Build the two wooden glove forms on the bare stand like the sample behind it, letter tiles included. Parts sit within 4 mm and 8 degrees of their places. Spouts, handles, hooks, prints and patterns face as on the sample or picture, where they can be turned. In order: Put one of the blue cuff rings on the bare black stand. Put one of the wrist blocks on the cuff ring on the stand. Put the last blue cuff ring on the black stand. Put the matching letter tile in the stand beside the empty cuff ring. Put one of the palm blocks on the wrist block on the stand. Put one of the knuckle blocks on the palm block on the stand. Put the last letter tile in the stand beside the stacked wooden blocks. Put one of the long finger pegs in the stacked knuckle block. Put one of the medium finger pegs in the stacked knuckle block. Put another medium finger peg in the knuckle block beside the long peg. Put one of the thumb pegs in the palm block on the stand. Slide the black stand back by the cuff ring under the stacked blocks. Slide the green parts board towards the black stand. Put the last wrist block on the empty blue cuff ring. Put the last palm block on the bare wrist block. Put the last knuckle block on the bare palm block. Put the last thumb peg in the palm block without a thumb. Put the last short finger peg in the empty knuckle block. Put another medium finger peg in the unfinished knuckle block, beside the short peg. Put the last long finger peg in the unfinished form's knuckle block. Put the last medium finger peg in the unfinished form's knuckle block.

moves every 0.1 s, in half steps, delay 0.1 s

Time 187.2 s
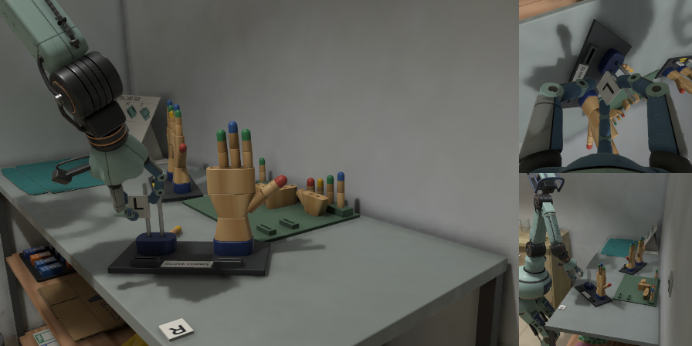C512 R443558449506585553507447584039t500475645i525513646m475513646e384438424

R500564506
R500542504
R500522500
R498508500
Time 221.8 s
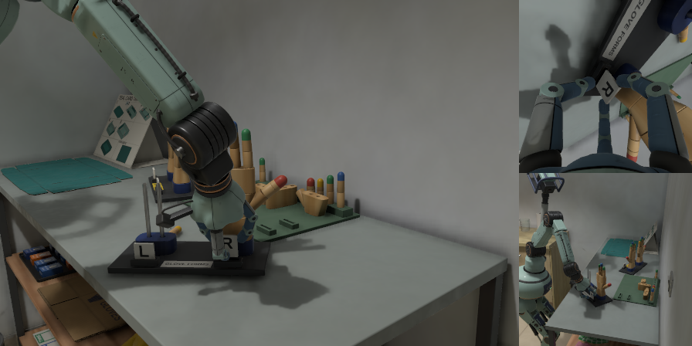C512 R482574447505585553508447584038t500474645i526512646m475511646e418458421

R500510502
R500510502
R500508502
R500506500
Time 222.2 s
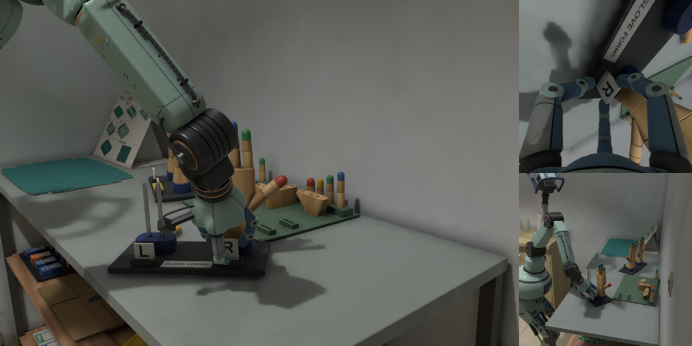C512 R482576448506585553508447584038t500474645i526512646m475511646e419460422

hold
hold
hold
hold
R500504500
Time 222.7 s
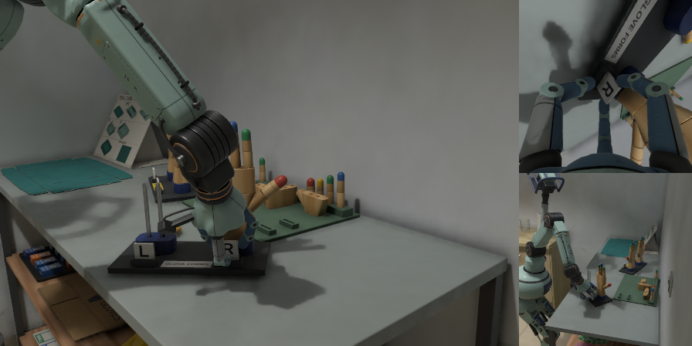C512 R482577448506585553508447584038t500474645i526512646m475511646e420460421

R500508500
R500508500
R500506500
R500504500
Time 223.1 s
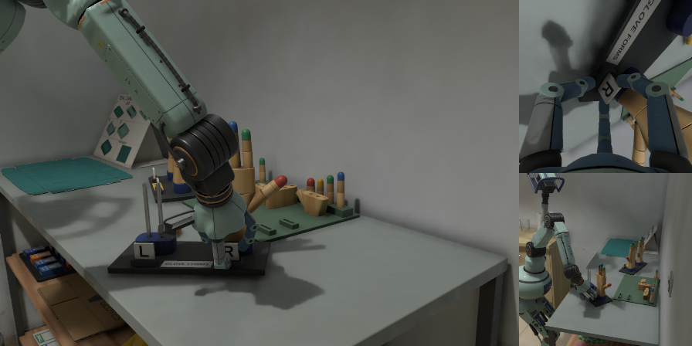C512 R482578448505585553508447584038t500474645i526512646m475511646e420461421

hold
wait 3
Rt500499500i495500499m505500499
Rt500496501i498502500m501502500
Rt500494501i502504500m497504500
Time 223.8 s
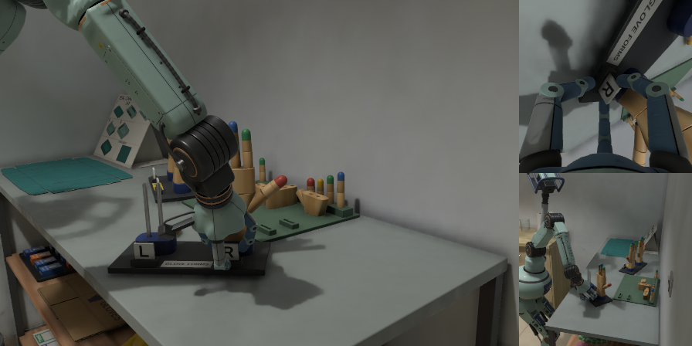C512 R482579448506585553508447584039t500474645i526512646m475512646e420461421

Rt500493501i503504500m496505500
Ri503503500m496504500
hold
R500492498m499501500
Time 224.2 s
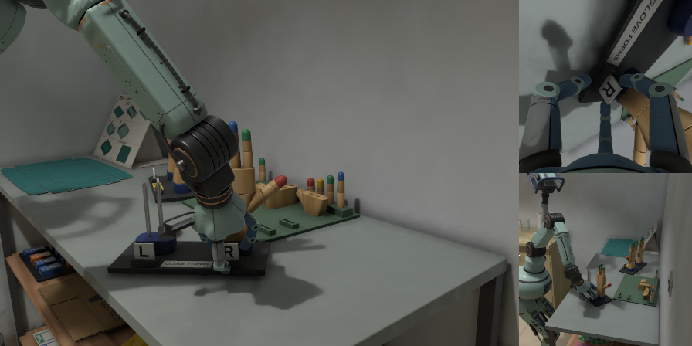C512 R482579448506585553508447584050t500467646i529516646m472516646e420461421

R500476494
R498456492
R498436492
R500418496t500511500i491495500m509495500
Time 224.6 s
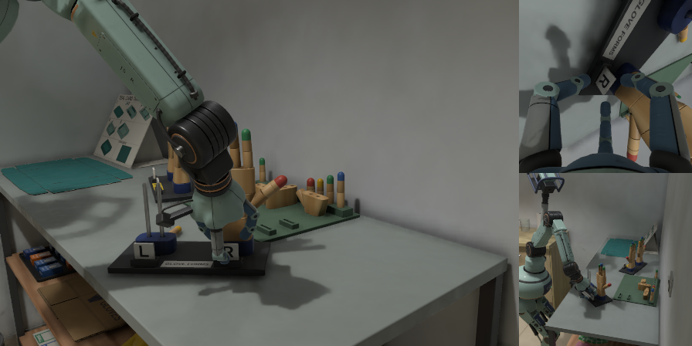C512 R482572446506585553508447584051t500466647i529517646m471517646e418458421

R500404500498500500500t500507499i492495498m508495498
R498394504496502500500t500503500i497498500m503498500
R498390508496504500500t500504500i496498500m504498500
R498392512494508500500i498499501
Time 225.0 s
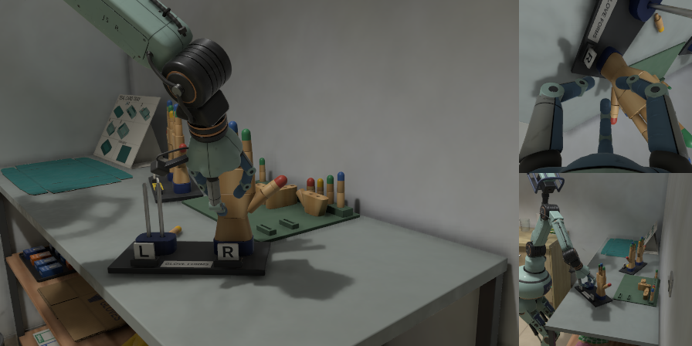C512 R482550447507586551509449585037t500473646i523513646m477513646e407449422

R500392514492510500500
R498398520488516498500t500508497i490494496m510494496
R496410526484520496500t500516493i479488489m520488489
R497426532482524494500t500499501i500500501m499500501
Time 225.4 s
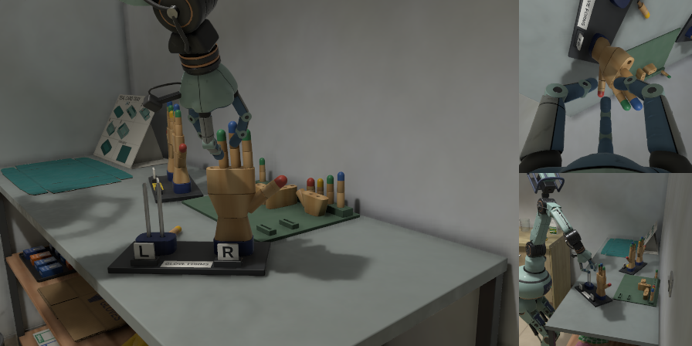C512 R482530449511589545516454587028t500478646i520511646m481511646e394442424

R497448532482526494500t500494503
R499468532482528494500
R499478532482528492500
R497482534484528490500
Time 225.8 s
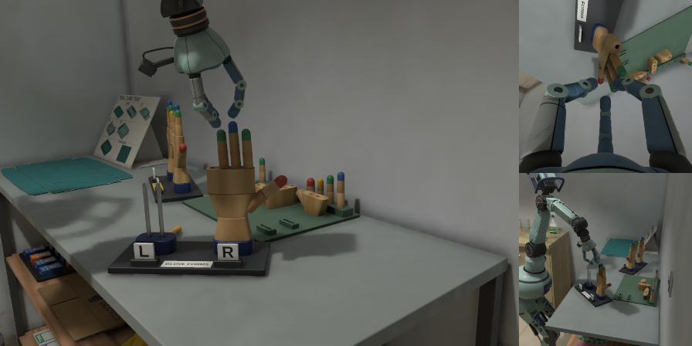C512 R481517457524593526533467588027t500478647i518510646m481511646e383438427

R497482534484528488500
R499486532484526488500
R499490530486526488500
R502496524492520490500
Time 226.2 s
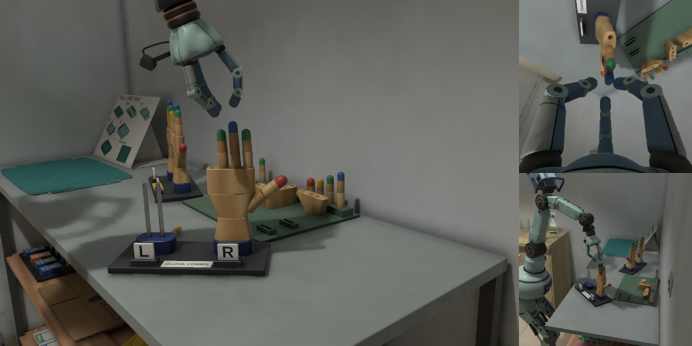C512 R481513463535593509548474584029t500477647i519511647m480511647e379437429

R504506512496510494500
R506512502
hold
R500502500
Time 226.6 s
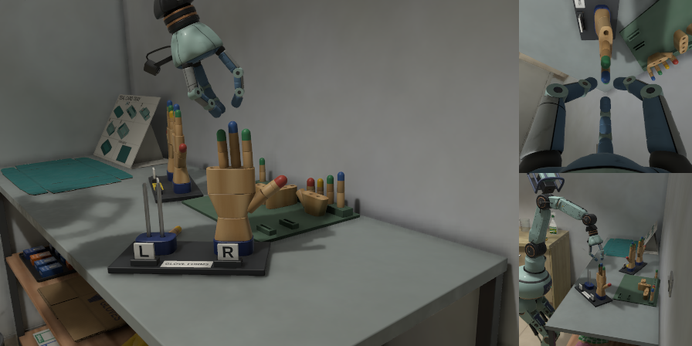C512 R482515466539592503553474581029t500477647i519511647m480511647e379437430

hold
hold
hold
R506512500
R510524502
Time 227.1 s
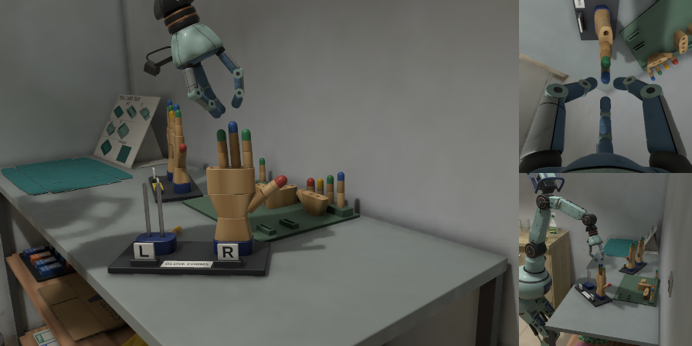C512 R482515466539592504552474581029t500477647i519511647m480511647e379437430

R512530502
R512532502
R510528500
R508520500
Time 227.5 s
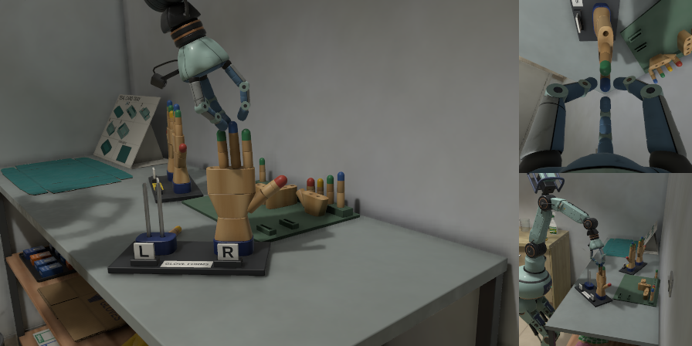C512 R485521466539592504553474581029t500477647i519511647m480511647e382438432

R504510500
hold
hold
Rt500507500i494497500m505497500
Rt500504499i498499499m502499499
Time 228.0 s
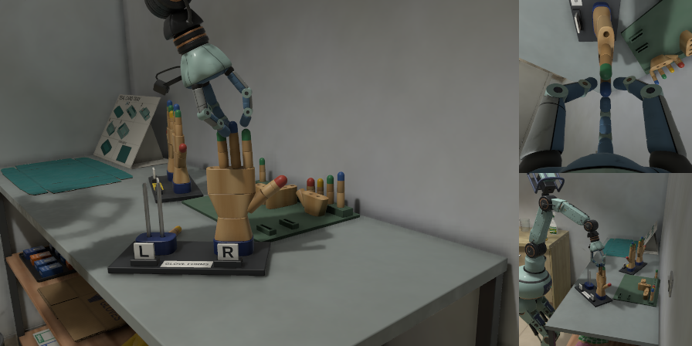C512 R485523466539592504553474581029t500477647i519511647m480511647e384439432

Rt500505498i493496497m507496497
Rt500505500i495497500m505497500
Rt500504501i497498501m503499501
Rt500503501i501500501m502499501
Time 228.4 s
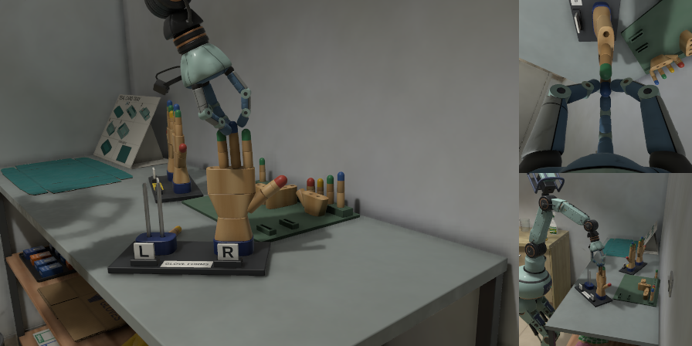C512 R485523466539592504553474581017t500483646i514508645m486508645e384439432

Rt500501498i498499498m502499498
Rt500504496i493496495m507496495
Rt500508495i488493493m511493493
hold
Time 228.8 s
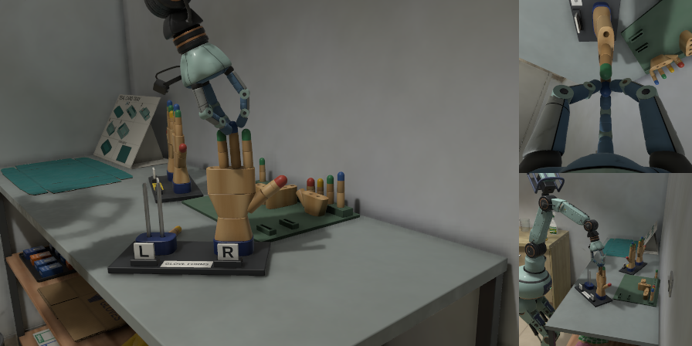C512 R485523466539592504553474581015t500485646i513508646m487508646e384439432

Ri490494495m509495495
hold
Rt500507497
hold
hold
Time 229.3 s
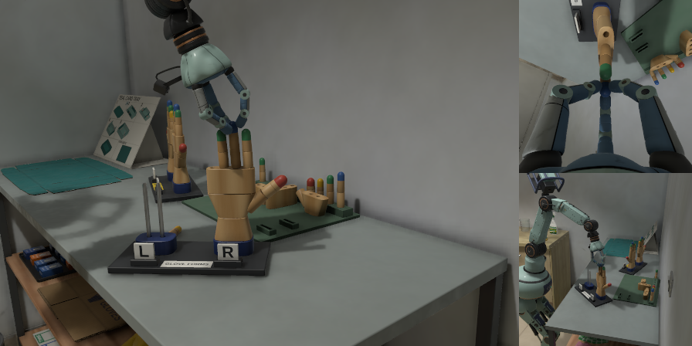C512 R485523466539592504553474581013t500485645i512507645m487507645e384439432

R502500504496500502500t500514493i482490489m517491490
R504500508492500502500t500523486i472484478m527485479
R504500510490500504500t500524485i470483476m529484477
R504500508492502504500t500524485
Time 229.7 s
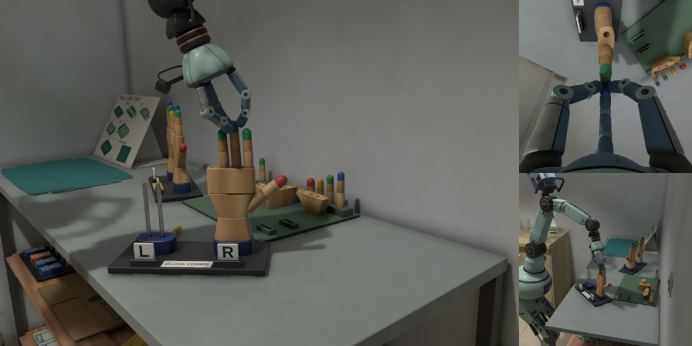C512 R486523467538592500553478582011t500486645i512507645m488507645e385440433

R502506504494500502500i471483476m529484477
R500512502
R500516500
R502518500
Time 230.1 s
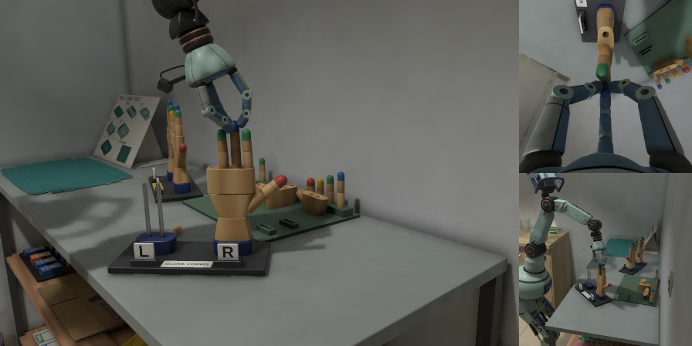C512 R486524468537593497553482583011t500487645i511507645m488507645e387441435

hold
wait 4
R500512500
R500506500
R502502500t500522486m530484476
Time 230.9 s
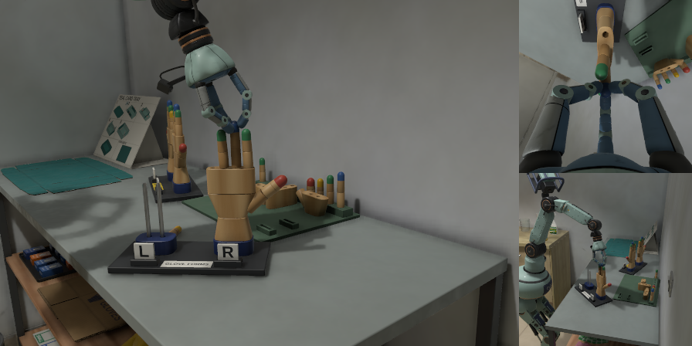C512 R486524468537593497553482583011t500487644i511507644m488507645e387441435

R502498500t500517490i477486483m524487483
Rt500506497i491495495m509495495
R500498500t500499500i500501500m499501500
Rt500497500i502502500m497502500
hold
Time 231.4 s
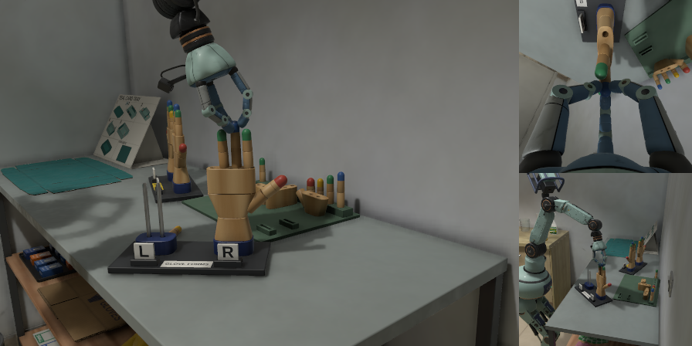C512 R486523468536593497553482583013t500485645i512507645m487507645e387441435

hold
R500498500
R498486500
R494474500502502502500t500501500
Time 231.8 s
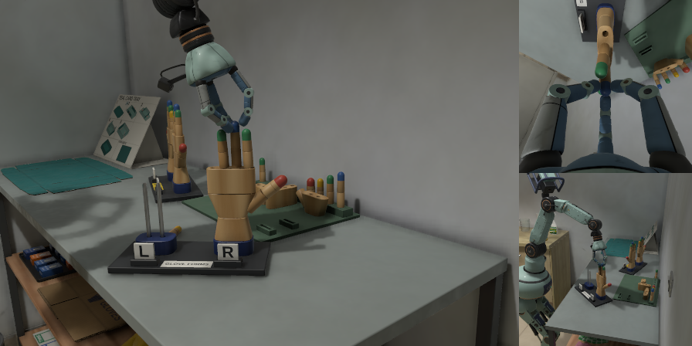C512 R486523468537593497553482583018t500483645i514509645m485509645e387441435

R492470500506510504500i501500500
R492472498510518508500t500498501i503501501m498501501
R494482498510524510500t500496501
R494492498512528512500i503501501m497502501
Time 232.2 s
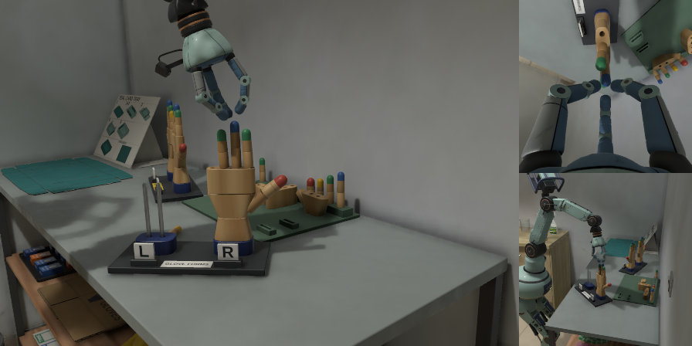C512 R484517468533595499562480576019t500483645i515509645m484509645e386440434

R494498496512530514500t500497501m498501501
R496498496512530514500t500498501i503501501m498501501
R496498496512528514500t500498501
R494500496510530514500
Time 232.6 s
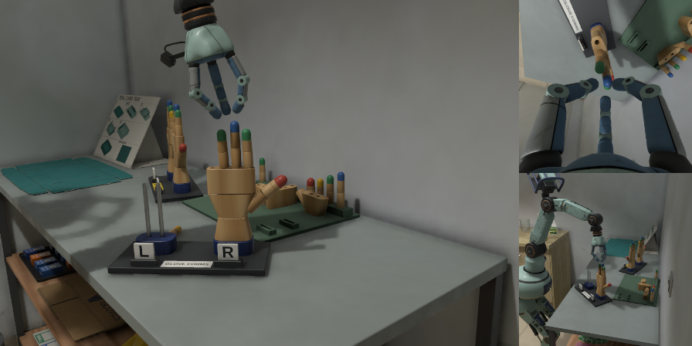C512 R483516467523597501579481558026t500479646i518510646m482510646e388441434

R494500496508530514500m499501500
R494500498508530514500
R496500498508530514500
R496500496508530514500
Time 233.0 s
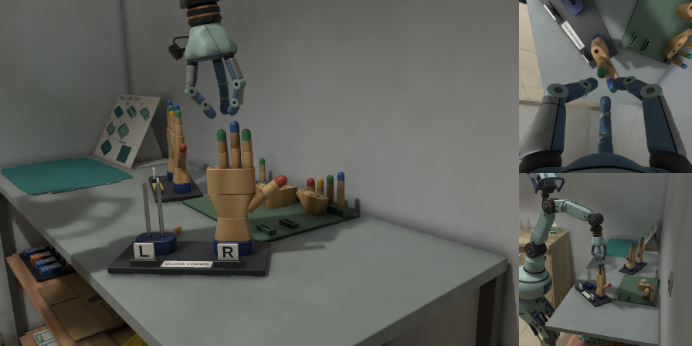C512 R481516466513599504592486537028t500478647i519511647m481511646e391442434

R496504496506528514500
R496508498506524514500
R498510500504516508500
R500512500
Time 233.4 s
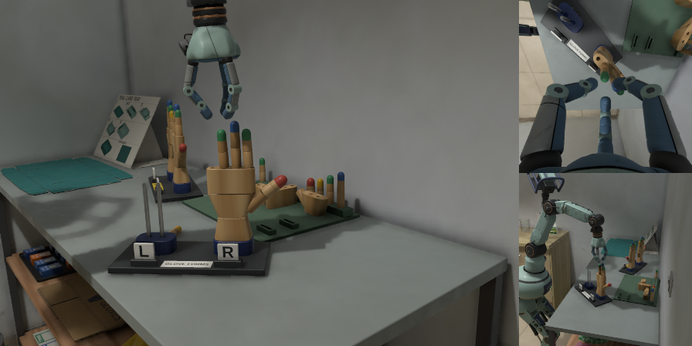C512 R480517466505600507598494518028t500478647i519511647m481511646e395444434

R498510500
hold
R500500500500500500500
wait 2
R502512500
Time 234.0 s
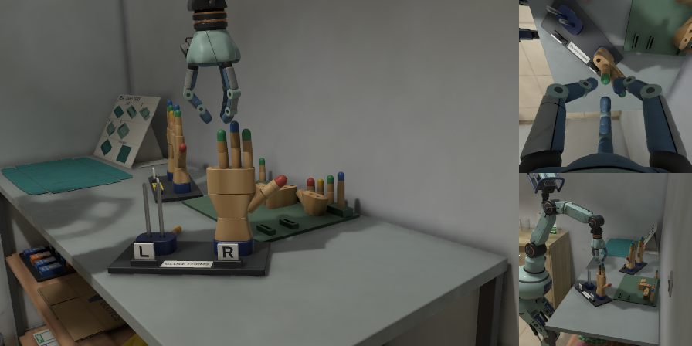C512 R480519466504600507598495517028t500478647i519511647m481511646e395444434

R502526502
R502534502
R502534502
R502528502
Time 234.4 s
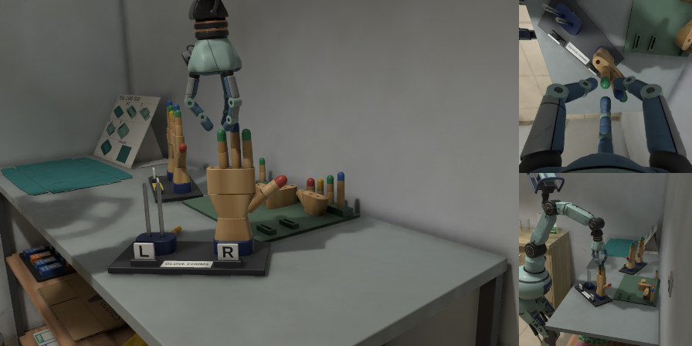C512 R480523466504600507598495517028t500478647i519511647m481511646e396445435

R500520502
R500510500
hold
hold
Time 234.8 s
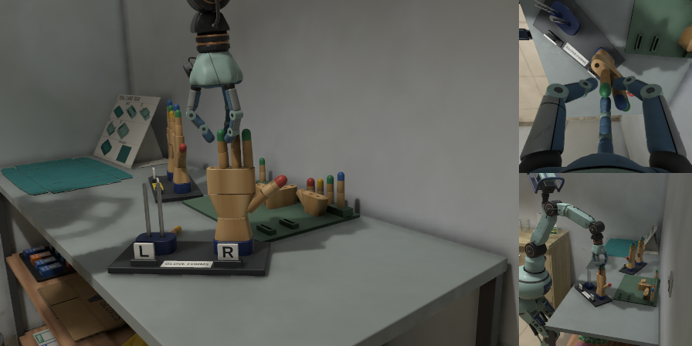C512 R481528466504600507598495517028t500478647i519511647m481511646e397446435

R500500500t500505500i496498500m504498500
hold
Rt500505500i496498500m504498500
Rt500505500i495498500m504497500
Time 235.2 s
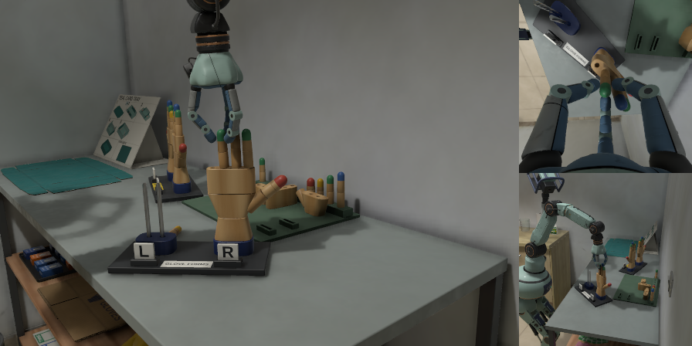C512 R481528466504600507598495517021t500482647i516509647m484510646e397446435

Rt500505500i496498500m504498500
Rt500500499i495497500m504498500
Rt500499499i500499499m504498500
Rt500504499i496497498m502498499
Rt500509497i492495495m506496496
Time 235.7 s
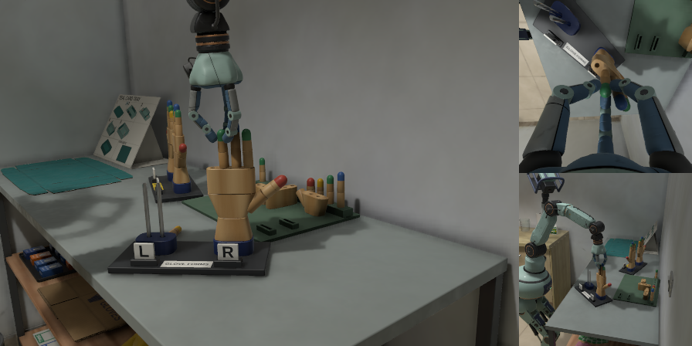C512 R481528466504600507598495517016t500484647i514508648m487508647e397446435

Rt500512496i488493494m509495494
Rt500509496i490494495m508496495
Rm508495496
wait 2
R502500504494500502500t500513494i485490491m514491492
R504500508490500504500t500519490i477486485m522487485
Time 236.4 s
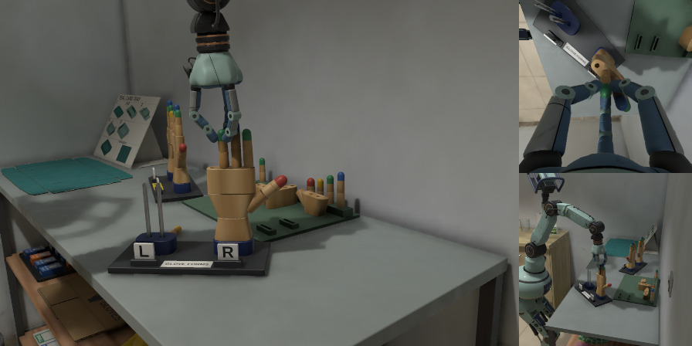C512 R481528466504600507598495517013t500486647i513508647m488507646e397446435

R504502508490500504500t500521488i475485482m523486483
R502504506492500504500m523486483
R500508504i476485483
R500514500t500522487i474483480m526484480
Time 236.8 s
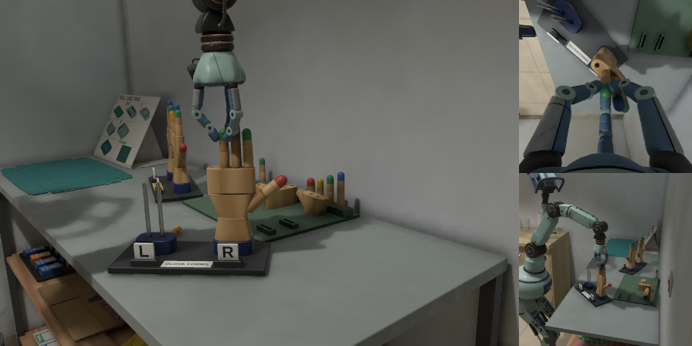C512 R481528468502600501599498517012t500487646i512508646m488507646e400448437

R500516500t500525485i471482477m529483477
R500518500t500527483i468480473m531481474
R502518500t500527482
R502518500i468481473m531482474
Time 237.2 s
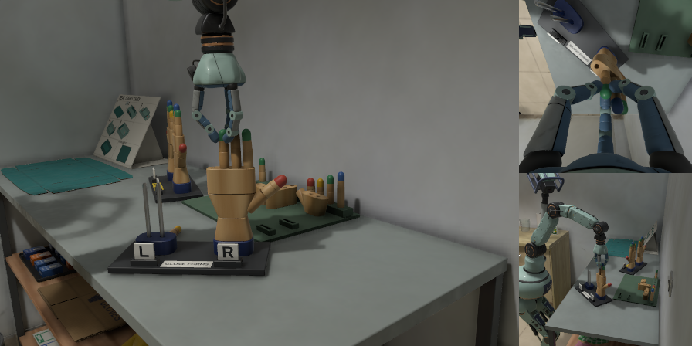C512 R481529468501600500599499517011t500487646i512508646m488507645e401448438

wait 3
R502512500
R502506500
R502500500
R502496500t500521488i475484481m525485482
R500496500t500507496i490494495m509495495
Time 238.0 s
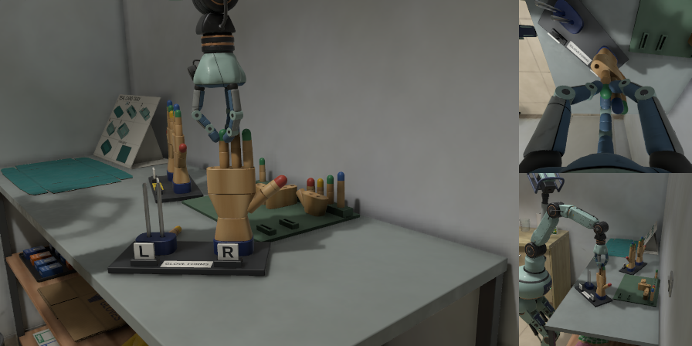C512 R481528468501600500599499517011t500487646i512508646m488507645e401448438

Rt500499500i501500500m499500500
Rt500497500i502502500m498501500
Rt500496500i504502500m497502500
hold
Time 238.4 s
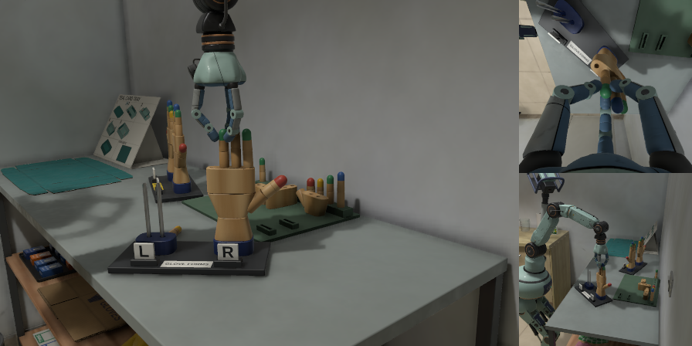C512 R481528468501600500599499517016t500485646i514509647m486508646e401448438

hold
Rt500498500m499501500
R500498500t500498500i501500500m498501500
R500486500i501500500
R500470500
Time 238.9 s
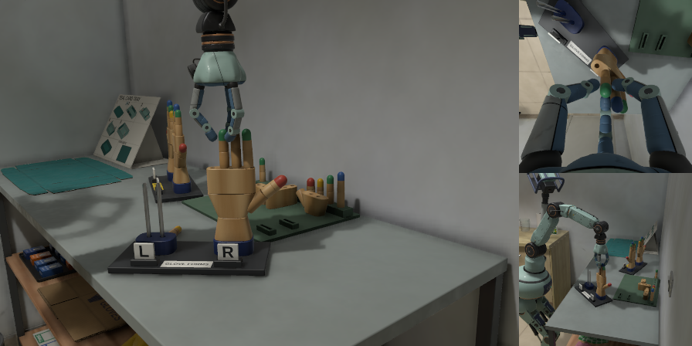C512 R481528468501600500599499517022t500481646i516510646m484510646e400448438

R502454498500498500500t500499500i501500500
R504446498500494500500t500498500i502501500m498501500
R512458498500484500500
R520476496502472498500
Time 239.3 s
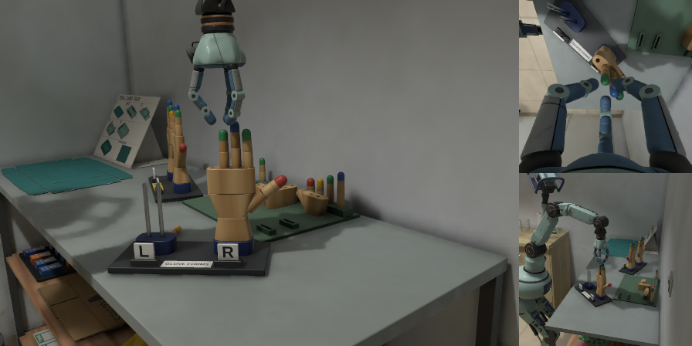C512 R481518468501600500598499519025t500479646i518510646m483510646e400448437

R526490494504466498500
R526498494504466498500
R524502494502466498500
R522504494502468496500
